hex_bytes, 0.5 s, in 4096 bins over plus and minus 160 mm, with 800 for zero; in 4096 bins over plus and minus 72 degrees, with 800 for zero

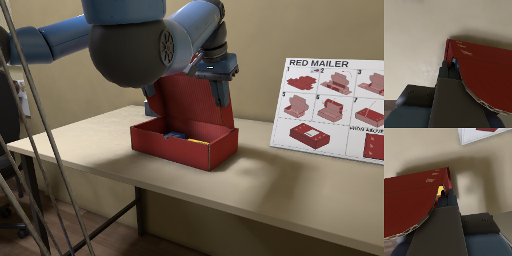R 78 152 715, 21 92 32, 84 -1 -55, 6. L -134 153 859, 21 93 31, 82 1 -57, 6. Base. Camera 325, 0 30 95, 100 0 0

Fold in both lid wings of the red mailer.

6BB7A58BA81A9708FDF646B68538BF7E89746FEF20800800800
